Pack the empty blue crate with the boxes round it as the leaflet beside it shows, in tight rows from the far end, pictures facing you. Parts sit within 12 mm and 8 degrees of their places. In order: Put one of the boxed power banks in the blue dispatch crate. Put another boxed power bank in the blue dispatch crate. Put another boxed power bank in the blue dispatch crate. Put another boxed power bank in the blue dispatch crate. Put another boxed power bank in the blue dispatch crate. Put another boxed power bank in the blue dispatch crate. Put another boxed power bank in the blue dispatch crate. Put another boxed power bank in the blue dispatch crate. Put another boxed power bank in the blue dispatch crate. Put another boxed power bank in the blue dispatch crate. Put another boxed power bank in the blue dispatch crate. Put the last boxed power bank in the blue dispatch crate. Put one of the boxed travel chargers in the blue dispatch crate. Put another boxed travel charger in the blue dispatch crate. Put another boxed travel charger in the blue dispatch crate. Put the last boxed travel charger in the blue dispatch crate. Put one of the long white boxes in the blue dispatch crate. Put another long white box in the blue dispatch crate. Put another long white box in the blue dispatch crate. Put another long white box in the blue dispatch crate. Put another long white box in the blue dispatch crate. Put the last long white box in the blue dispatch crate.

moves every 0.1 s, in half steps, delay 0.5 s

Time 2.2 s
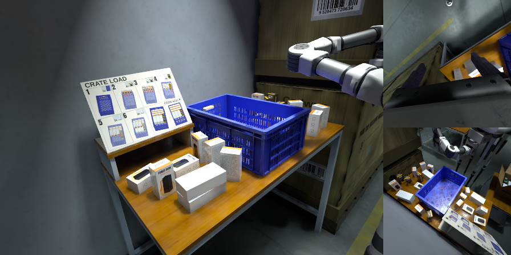C522 R687562465500600500403500474110e599521456

B552465547
B556463550
B557463551
B557463551
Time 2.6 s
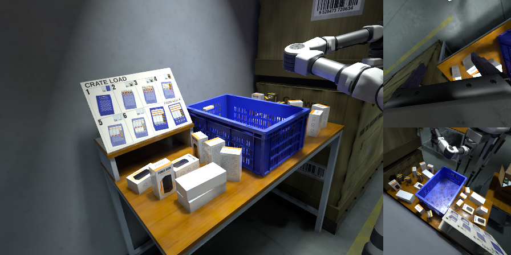C522 R684562474500600501405500470110e596520461

B554464549
B550467545
B543471540
B535476533
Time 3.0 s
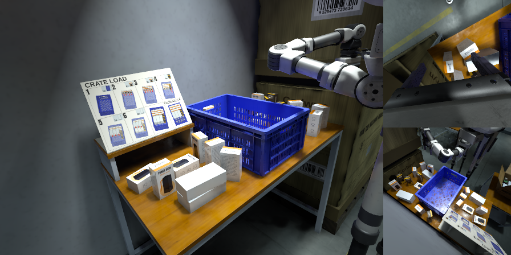C522 R670562501500600500409500458110e585521477

B526482524
B516489515
hold
hold
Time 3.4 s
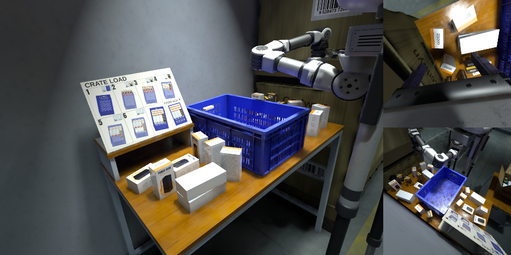C522 R652562528500600500416500445110e571521492

hold
hold
hold
hold
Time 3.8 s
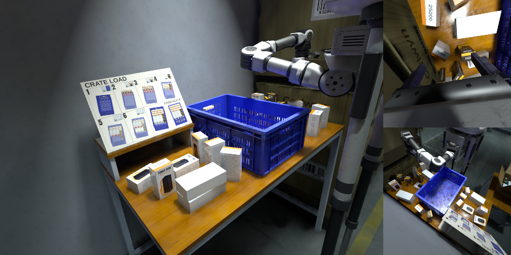C522 R641562541500600500420500439110e562521499

hold
R466500504500492500500e480476470
R428500508500484500460e460472444
R391498511500476500500e448486428
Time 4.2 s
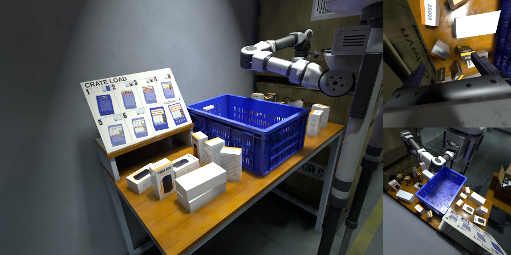C522 R641562541500600500421500439110e562521499

R374498513500470500500
R362498516500464500500
R361498517500460500500
R362500516500458500500
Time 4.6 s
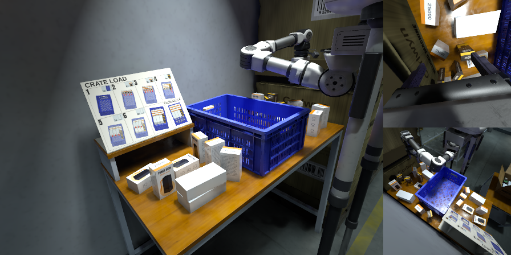C522 R639562542500600500422500438110e561519497

R362500516501456502500
R362498516499456503500
R362498516498454501500
R362500516500454500500
